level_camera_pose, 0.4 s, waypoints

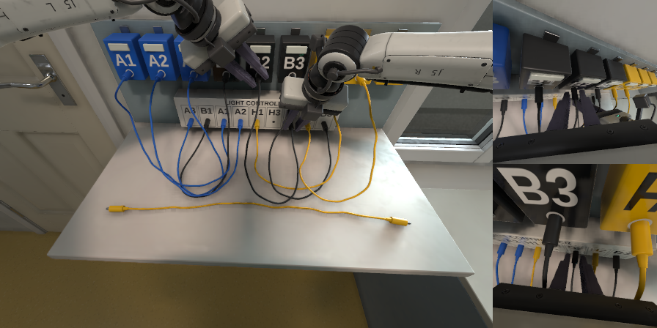R 123 345 471, -9 86 50, 99 13 -4, 22. L 24 216 477, 54 70 48, 80 -59 -4, 22. Base. Camera 406, 0 73 69, 100 0 0
R531586368491586550599513496022 L506554369554570548580441496022 B500500500

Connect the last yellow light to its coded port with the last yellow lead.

R532568354503587549596511475022 L491548356539576552583447515022
